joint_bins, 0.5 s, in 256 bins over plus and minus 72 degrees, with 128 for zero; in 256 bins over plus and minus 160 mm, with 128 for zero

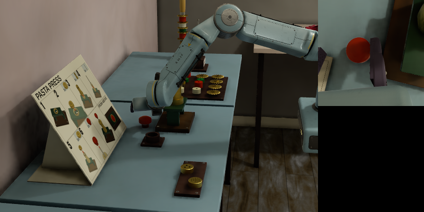R joints -5 67 29 77 124 -100 169, 692 69 75, 28 -78 -56, -94 -34 1, 69. Torso joints 500. Camera 332 1792 727, 18 -92 -34, -98 -19 -2

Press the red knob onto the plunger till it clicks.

128 134 126 124 124 132 128 198 128
